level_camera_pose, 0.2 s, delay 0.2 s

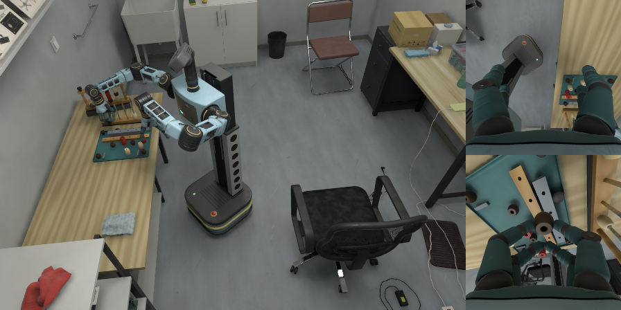R -856 1329 1566, 19 98 -7, 28 1 96, 25, tips 19 -20 131, 19 22 131, -19 9 127, -19 -7 127. L -464 1135 1203, 0 100 0, -100 0 -8, 112, tips 19 66 131, 19 -66 131, -19 -66 131, -19 66 131. Base. Camera 2262, -4 74 68, 100 5 0
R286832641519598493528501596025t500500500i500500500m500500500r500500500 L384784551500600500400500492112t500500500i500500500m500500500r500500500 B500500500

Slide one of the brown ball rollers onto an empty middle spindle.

R287821668520598495522501598011t500510497i500485495
